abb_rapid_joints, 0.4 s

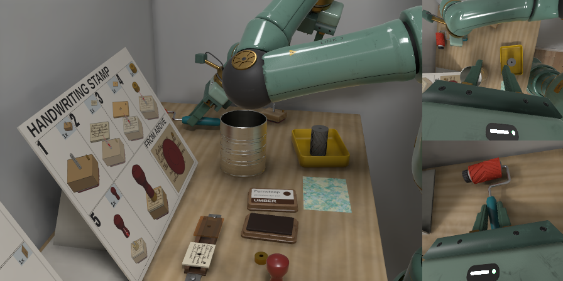R joints 63 -9 -45 43 41 -60 -157, 688 56 855, 56 32 -77, 51 -86 1, 21. L joints 78 28 -53 132 118 -131 -117, 406 57 1077, 34 -32 -88, -92 -31 -24, 45. Torso joints 314. Base. Camera -19 1025 1361, 50 -75 -43, -83 -55 -1
T_ROB_R: MoveAbsJ [62.6,-9.4,-44.6,42.9,41.4,-60.3,-156.5], vmax, fine, tool0;
T_ROB_R: g_MoveTo 20.7;
T_ROB_L: MoveAbsJ [77.6,28.4,-53.4,132.1,117.9,-130.6,-117.4], vmax, fine, tool0;
T_ROB_L: g_MoveTo 45.1;
Set_torso [314.1];
Set_base [0.0,0.0,0.0];

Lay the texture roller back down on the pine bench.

T_ROB_R: MoveAbsJ [62.8,-10.5,-45.3,38.4,40.7,-55.6,-158.8], vmax, fine, tool0;
T_ROB_R: g_MoveTo 0.1;
T_ROB_L: MoveAbsJ [77.5,28.4,-53.4,132.1,117.8,-130.5,-117.5], vmax, fine, tool0;
Set_base [0.0,-0.1,0.0];
